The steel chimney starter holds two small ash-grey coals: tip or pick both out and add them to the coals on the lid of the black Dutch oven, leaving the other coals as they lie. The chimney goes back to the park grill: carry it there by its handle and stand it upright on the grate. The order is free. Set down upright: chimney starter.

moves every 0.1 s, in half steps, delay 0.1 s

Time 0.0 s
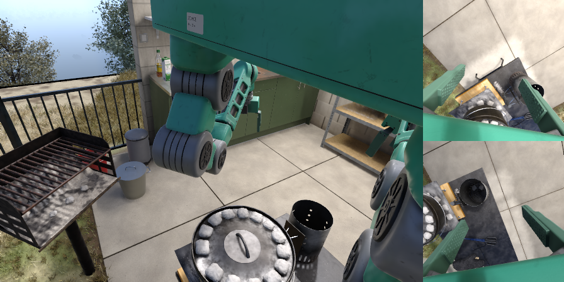C531 R638600407496598517592497539104e587569325 L539622476513599507596490473104e498597391

hold
B501499502
B505498506
B510496512
B515493519
B520490525
B525489531
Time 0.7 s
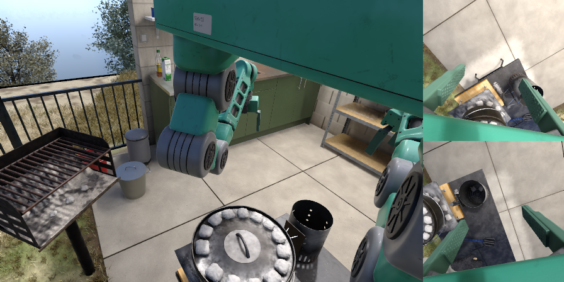C531 R640600411495598517591497542104e591569328 L539622477513599508596490476104e500597391

B531487537
B535485543
B539483549
B543482554
B548480559
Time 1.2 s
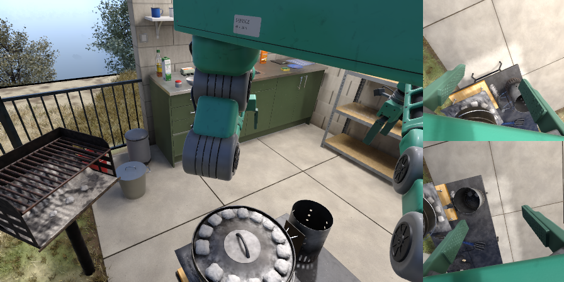C531 R645600429493598516584497554104e609569340 L536622480511599510599490489104e509597389

B552479563
B555478568
B559477572
B562475576
B565474579
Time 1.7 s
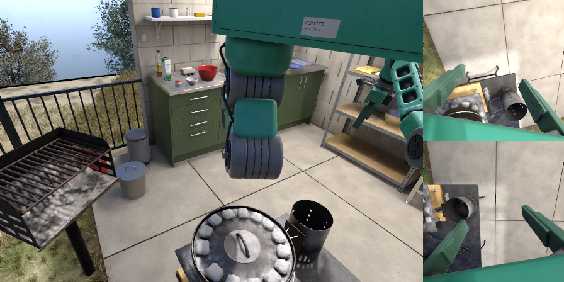C531 R648600460489598514569497572104e633569365 L530622485509599512599490513104e525597390

B567474582
B568474583
B570473586
B571473587
B572472588
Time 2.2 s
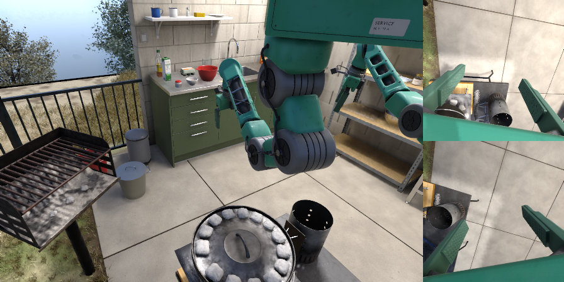C531 R642600500486599510545497589104e656569404 L522622488505599514591489541104e545597396

B573472589
B572472588
B573472589
B571473586
B570473585
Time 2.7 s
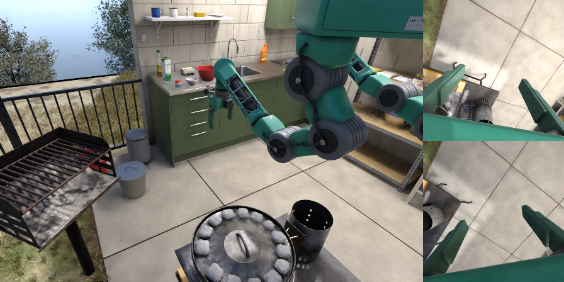C531 R622600538484599505514497599104e666569452 L512622489500599515573489568104e563597410

B568474584
B566474581
B565475579
B562476575
B559476573
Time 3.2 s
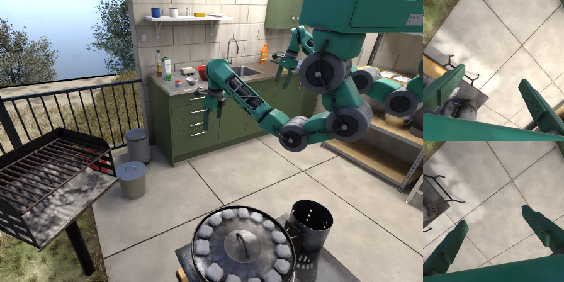C531 R594600567483599500484497599104e661569498 L503622487496599515549489586104e576597426

B556477569
B552479564
B549480561
B544482555
B540483550
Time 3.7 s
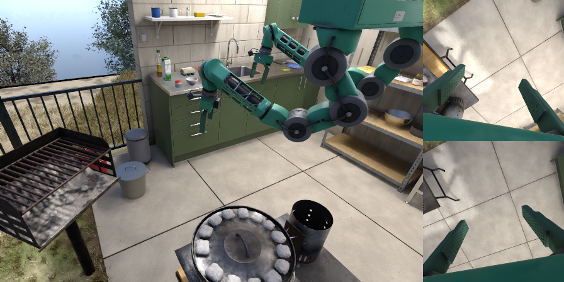C531 R565600583483598496460497592104e647569532 L496622484492599513527489596104e581597442

B536484544
B531486538
B526488533
B521491527
B516493520
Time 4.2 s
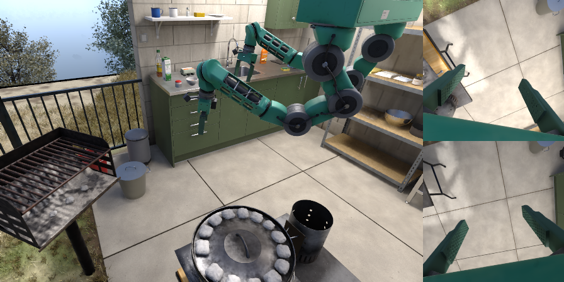C531 R545600589484598493447497584104e634569552 L492622481491599512512490599104e583597453

B511495514
B506497507
hold
hold
hold
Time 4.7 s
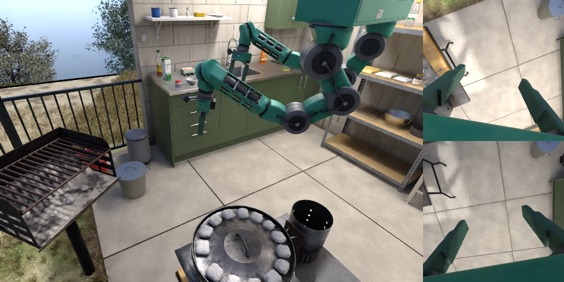C531 R539600590484598492443497582104e629569557 L491622480490599511507490599104e583597456

hold
hold
L517514482496490497460
L536530463493480493460
L555546446491470491460
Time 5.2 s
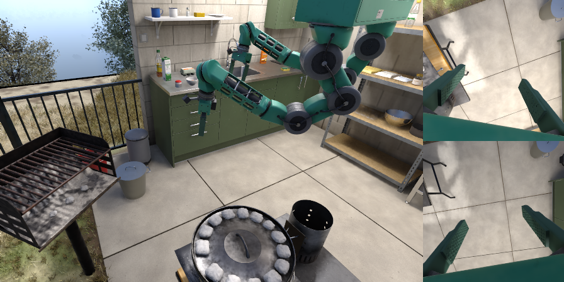C531 R539600590484598492443497582104e630569557 L493623478491599509503491600104e584597456

L562552437489464490500
L572560428485456490460
L576566423481452489460
L579570419479450489460
L579570417479448491500
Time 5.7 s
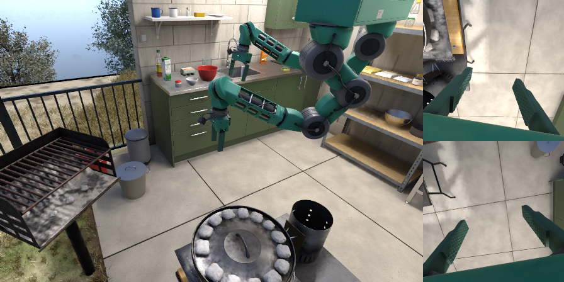C531 R539600590484598492443497582104e630569557 L511638461498600496468503595072e600600453

L579570417477446492500
L579572419475444494500
L577572419472444498500
L577572419470442499500
L577572417467440503500
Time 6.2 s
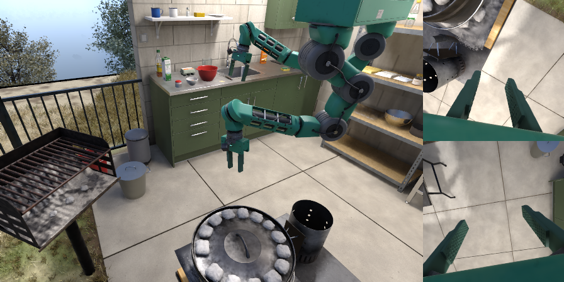C531 R539600590484598492443497582104e630569557 L530656440509597477429522567045e617603454

L573572418465440505500
L573572422462438508500
L568572423460438510500
L564570427457440514500
L559568430457442518500
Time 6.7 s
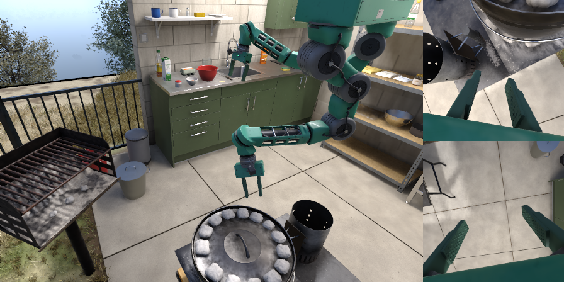C531 R539600590484598492443497582104e630569557 L549674421522587457405530512045e628604458

L550560439459448518500
L543554446461452518500
L533544456463460517500
L527538466467468517500
L520532473474474514500
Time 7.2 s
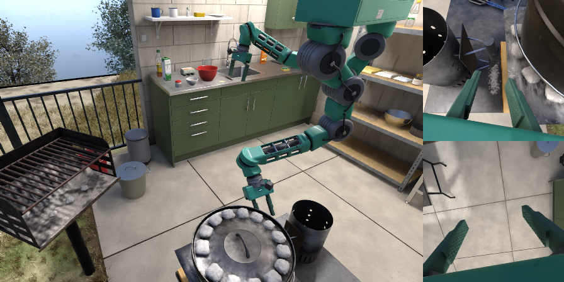C531 R539600590484598492443497582104e630569557 L561687407532574441407512465045e628608462

L515524478480480513500
L506514487487488508500
hold
L500500500
hold
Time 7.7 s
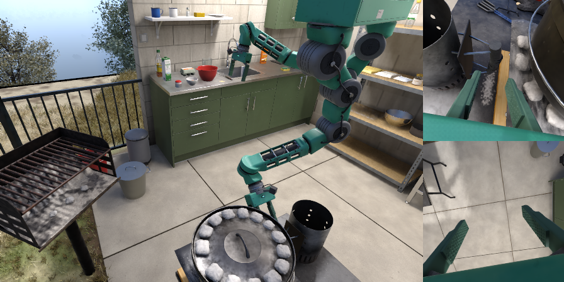C531 R539600590484598492443497582104e630569557 L563692403534568436412500453045e626610462

hold
L506514485
L515530470
L522542461
L522544459
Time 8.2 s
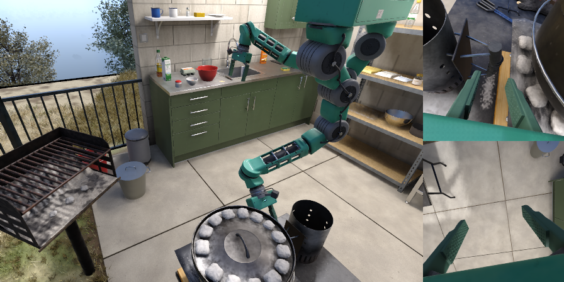C531 R539600590484598492443497582104e630569557 L566696400534568436412500453045e625610464

L521544457500500500500
L523544457
L520540463
L519538467
L514530472
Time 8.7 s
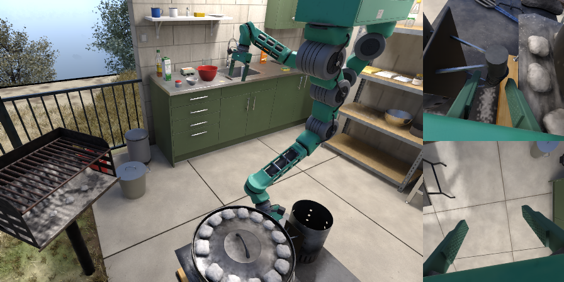C531 R539600590484598492443497582104e630569557 L571706389535568436412500452045e619613470

L512524477
L506514487
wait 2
L500500500500500500460
L500500500500500500460
L500500500500500500460
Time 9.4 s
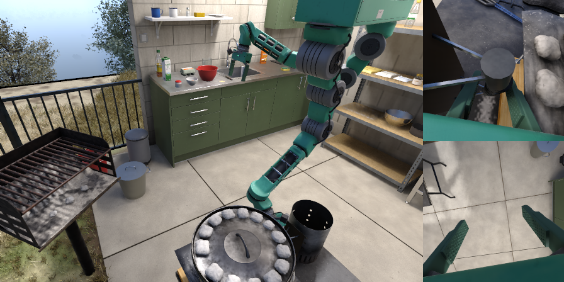C531 R539600590484598492443497582104e630569557 L573711386535568436412500453045e615614472

hold
hold
L500500500500500500461
hold
hold
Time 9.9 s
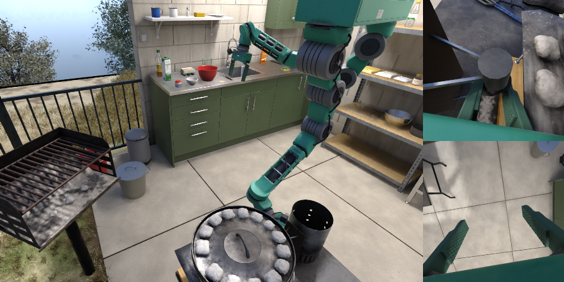C531 R539600590484598492443497582104e630569557 L573710385534568436412500453030e615614472

hold
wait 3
L504500503
hold
hold
L509488509
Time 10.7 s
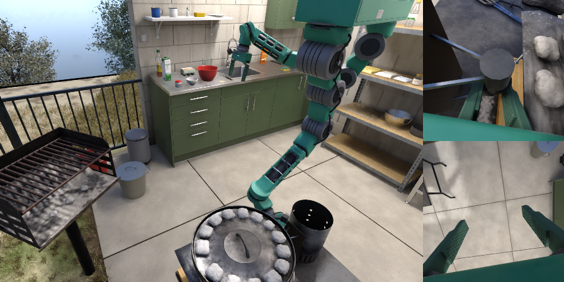C531 R539600590484598492443497582104e630569557 L573710385533568435412498453029e615614472

L516474517
L523456524
L522438528
L525422532
L527410532
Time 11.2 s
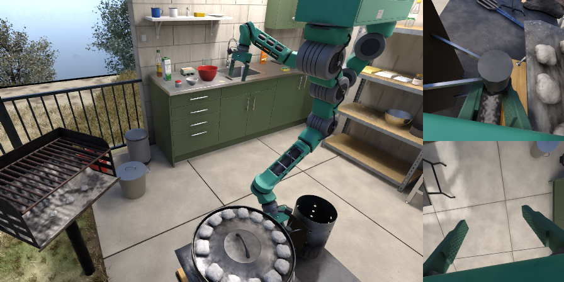C531 R539600590484598492443497582104e630569557 L577703390533569435412497453030e623610476

L524398526501500496500e558460517
L518388517
L511380510
L506382503
L500388498
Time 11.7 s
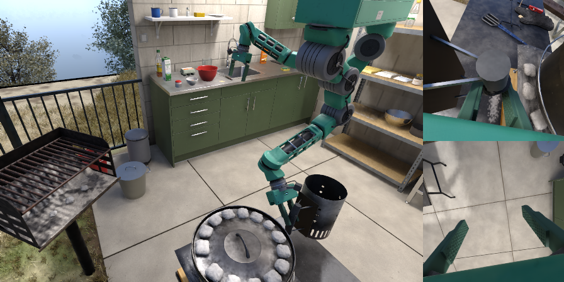C531 R539600590484598492443497582104e629570557 L582678396532569435412497453030e637598481

L499396496
L497408493501500496500
L495418491
L495432491
L495444493
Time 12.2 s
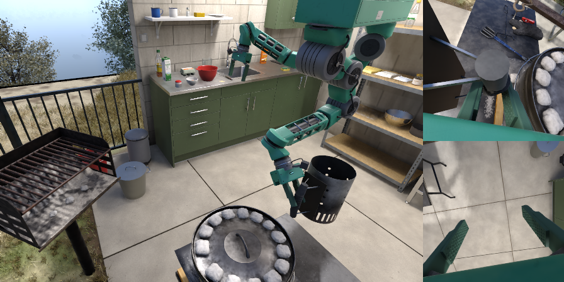C531 R539600590484598492443497582104e629570557 L581654396532569435412496453031e641593484

L499466496
L500486498
hold
hold
L502496500503500492500
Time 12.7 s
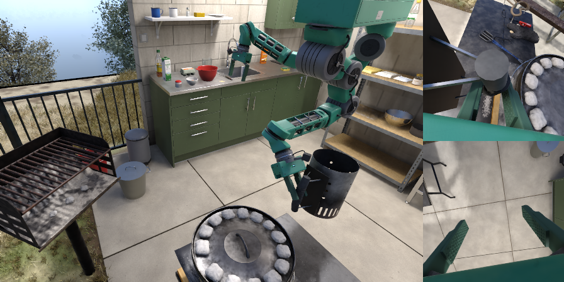C531 R539600590484598492443497582104e629570557 L580647395532568435412496453031e641593484

L500494500
L497476495503500492500e492512497
Re500500500 L493456491e490518502
L488432484503498496500
L485416478500496500500
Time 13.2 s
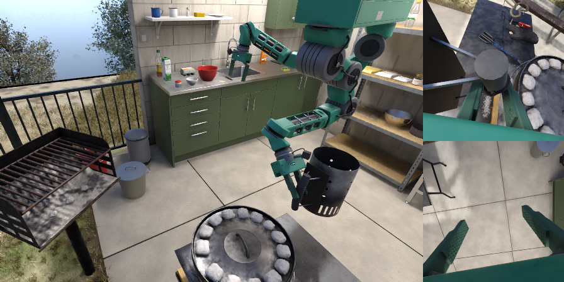C531 R539600590484598492443497582104e629570557 L580643394533568435412497453031e640594484

L479402464493492507500
L477394452486488512500
L474392442479484519500
L473392435476482523500
L470402431474480524500
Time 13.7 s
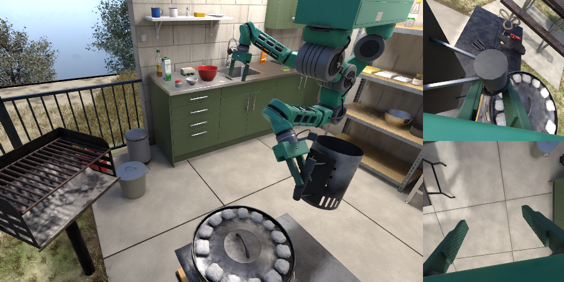C531 R539600590484598492443497582104e629570557 L574619384531565431417483447031e629601482

L467408426472480524500
L459416423470480524500
L454422418468480523500
L444430413468480522500
L439436408469480520500
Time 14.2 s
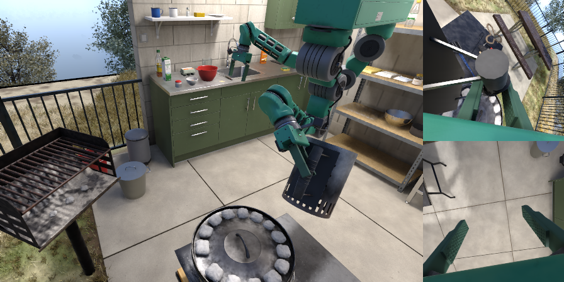C531 R539600591484598492443497582104e629570557 L566598365530553420435450443030e608612470

L435446407471482518500
L429452406471484516500
L427460408474486512500
L423466407474488510500
L421472409476488509500
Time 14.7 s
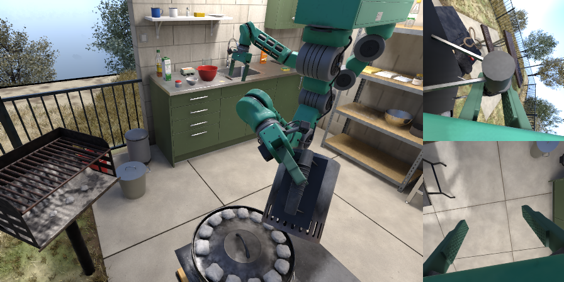C531 R539600591484598492443497582104e629570557 L550585342536535414455425451028e585615449

L420476411478490509500
L422480415483492507500
L427484422485492506500
L432488429487492504500
L439490438490494502500
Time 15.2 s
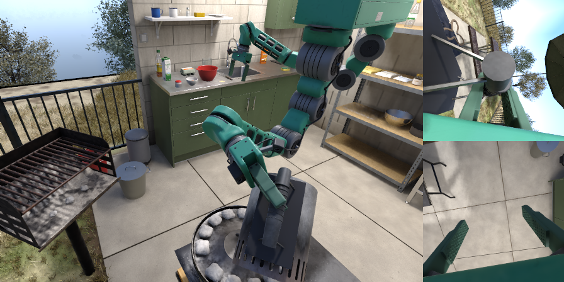C531 R539600591484598492443497582104e629570557 L532579320543521412467413463028e567610432

L449492448492496501500
L458494459494498501500
L471494475
hold
L496500499
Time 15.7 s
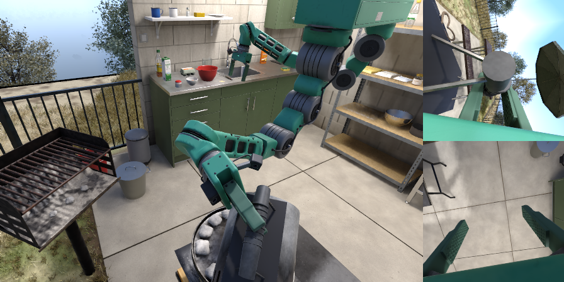C531 R539600590484598492443497582104e629570557 L521577308546515413471409470028e556603423

L498500500500500500500
hold
L498496500
L501500508496500501500e512498512
L507504521487500504500e521510523
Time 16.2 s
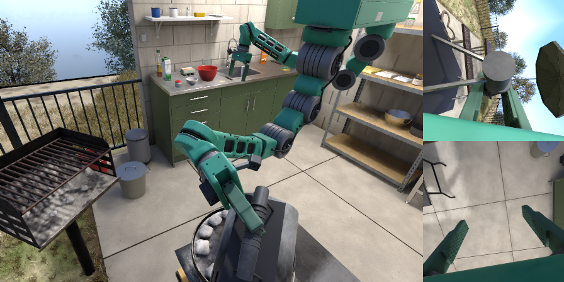C531 R539600591484598492443497582104e629570557 L520578308546515412471409469028e556602423

L513510536479500507500
L517520547475500506500
L522522558470500510500
L524530566466500511500
L525532575464498511500
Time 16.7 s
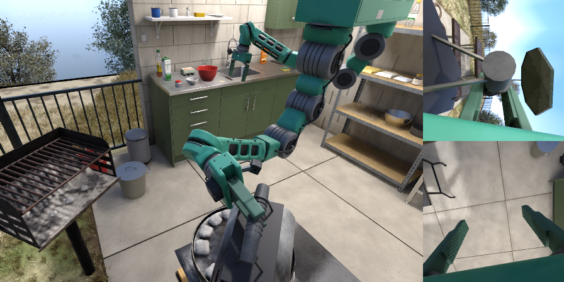C531 R539600590484598493443497582104e630569557 L524581317545501411478403488028e564609432

L526528579462498510500
L528514579464498513500
L530500583462500512500
L530490581462498512500
L528490579464498511500
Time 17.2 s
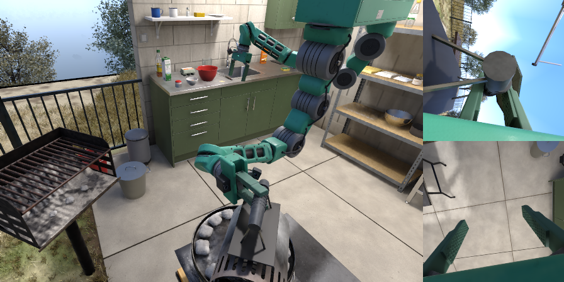C531 R539600591484598493443497582104e630569557 L530587337546478414489402519028e577617445

L526490569468498511500
L521490560472500510500
L519490547476498509500
L514492541479498507500
L513496532481498505500
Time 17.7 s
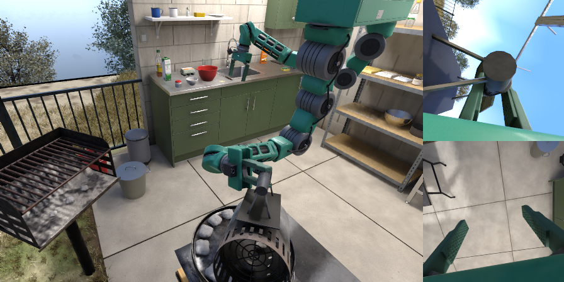C531 R539600591484598493443497582104e630569557 L536586354548461421496409542028e586619452

L510496528485500506500
L509496524487500504500
L507496521487500504500
L507498517487498504500
L507498517487500504500
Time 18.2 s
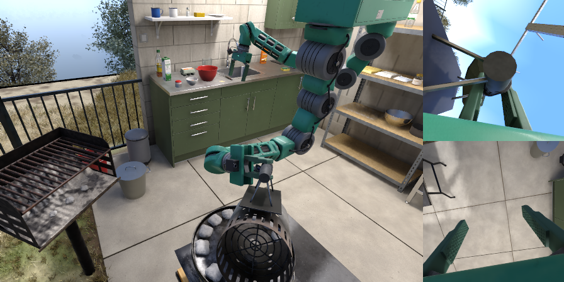C531 R539600591484598493443497582104e630569557 L538586361550455426499414552028e589619454

L507498517487500504500
L507498519487500504500
L507498519487500504500
L507498519487500504500
L507498519487500504500
